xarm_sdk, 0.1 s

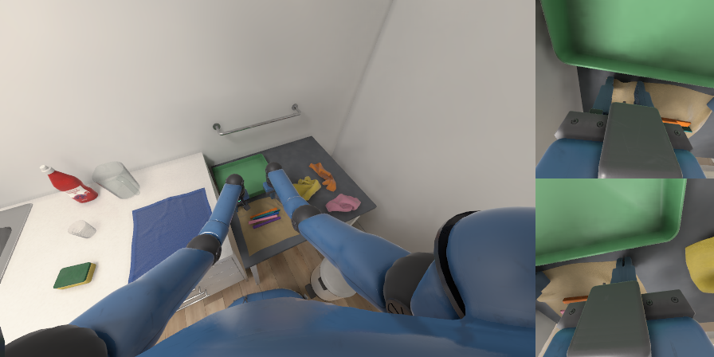R 623 -133 793, 0 0 -100, 23 -97 0, 2. L 582 46 793, 0 0 -100, 23 -97 0, 39. Base. Head -10 52. Camera 102 -13 1636, 61 -11 -79, -17 -98 0
right.set_servo_cartesian([623.5, -133.1, 793.3, 180.0, -0.3, 13.3])
right.set_gripper_position(16)
left.set_servo_cartesian([582.4, 45.8, 793.2, 179.9, 0.0, 13.1])
left.set_gripper_position(353)
base.move(0.0, 0.0, 0.0)
head.move(-10.1, 52.1)

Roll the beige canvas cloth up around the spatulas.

right.set_servo_cartesian([623.2, -132.9, 789.9, 180.1, -0.1, 13.3])
right.set_gripper_position(30)
left.set_servo_cartesian([581.7, 46.0, 789.9, 179.8, 0.0, 13.1])
left.set_gripper_position(326)
base.move(0.0, -0.1, 0.0)
